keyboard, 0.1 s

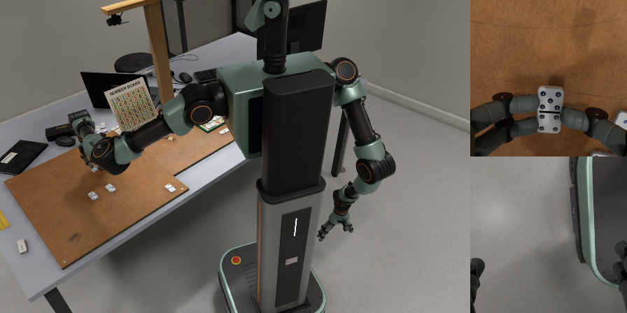R 410 1346 1059, 0 100 0, -97 0 -23, 126, tips 0 -75 146, 12 74 147, -12 74 147. L -600 1005 1151, 1 100 -1, 81 -1 -59, 18, tips 0 19 129, 12 -16 131, -12 -16 131. Base. Camera 1793, -2 64 77, 100 3 0

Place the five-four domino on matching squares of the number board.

L> d18 w16 q2 x15
